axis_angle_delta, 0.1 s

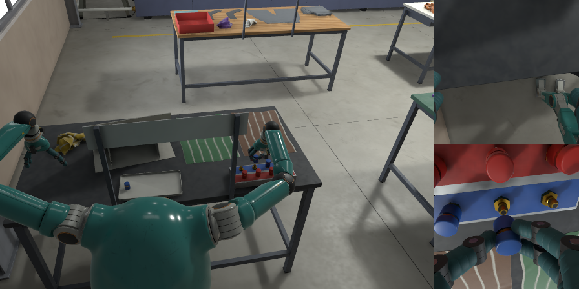R 606 -421 115, 28 16 -95, -17 98 12, 15, tips 0 -18 145, 12 13 146, -12 16 147. L 373 485 266, 13 0 -99, 0 -100 0, 126, tips 0 75 145, 12 -74 147, -12 -74 147. Base. Camera -686 -185 1214, 78 -2 -62, -1 -100 3

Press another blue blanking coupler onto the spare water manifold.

right position: 0.0 0.0 -0.6; rotation: 0.86 -0.51 0.01 1.4; gripper: 0.0; thumb: 0.0 1.8 -0.7; index: 0.0 -1.1 -0.4; middle: 0.0 -1.9 -0.8
left position: 0.0 0.0 0.0
